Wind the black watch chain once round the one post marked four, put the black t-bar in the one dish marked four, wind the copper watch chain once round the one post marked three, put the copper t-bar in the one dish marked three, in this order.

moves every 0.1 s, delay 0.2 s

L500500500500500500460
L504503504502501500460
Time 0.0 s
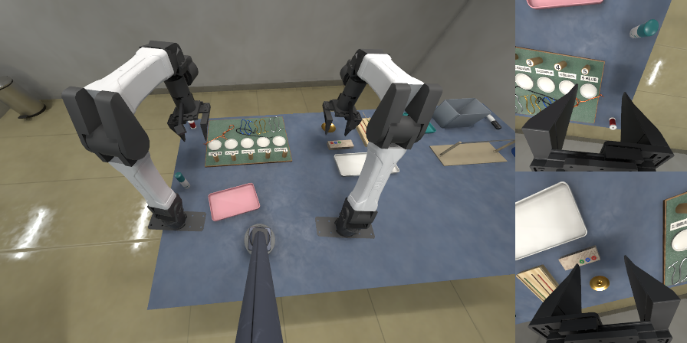C560 R579633369498600500400498505075 L445621353502600500400502505075

L511507511504504499460
L522512525507507499475
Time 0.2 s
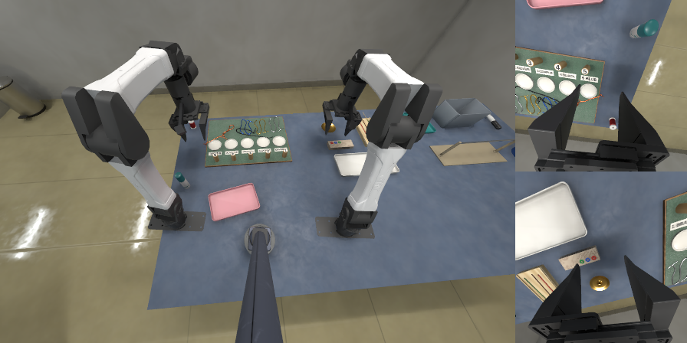C560 R579633369498600500400498505075 L446621353502600500400502505045

L537516541509512499500
L550521555511515499500
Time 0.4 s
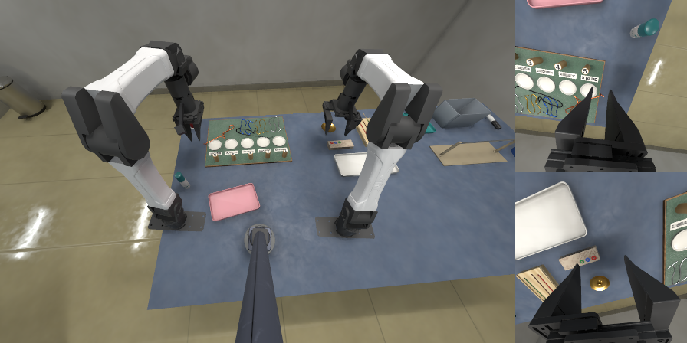C560 R579633369498600500400498505075 L447622354502600502400502507020

L560523566514517499500
L566523568516517498500
